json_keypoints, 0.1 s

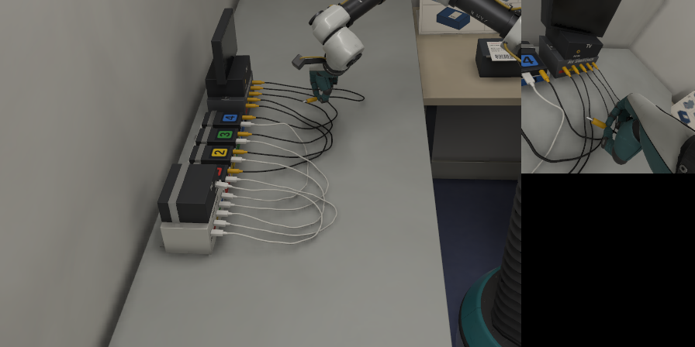R 389 -586 935, 3 -5 -100, -45 -89 3, 0, tips 16 38 107, 19 52 109, 6 43 69, -10 41 61, -21 39 55. Base. Camera 1395 410 1815, -49 -62 -62, -74 67 -8
{"arm": {"points": [385.0, -579.5, 1055.0, 393.4, -576.8, 934.9, 384.4, -594.7, 935.5], "thumb": [16.2, 37.5, 107.0], "index": [19.2, 51.8, 108.7], "middle": [6.3, 43.2, 69.0], "ring": [-9.8, 40.7, 61.3], "little": [-21.3, 39.4, 55.4]}, "base": [0.0, 0.0, 0.000]}

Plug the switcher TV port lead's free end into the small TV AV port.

{"arm": {"points": [375.1, -621.5, 1063.0, 381.7, -621.5, 942.7, 368.2, -636.8, 943.7], "thumb": [17.6, 42.9, 104.6], "index": [20.0, 46.3, 104.7], "middle": [6.3, 43.3, 69.6], "ring": [-9.9, 40.8, 61.5], "little": [-21.0, 39.5, 55.5]}}
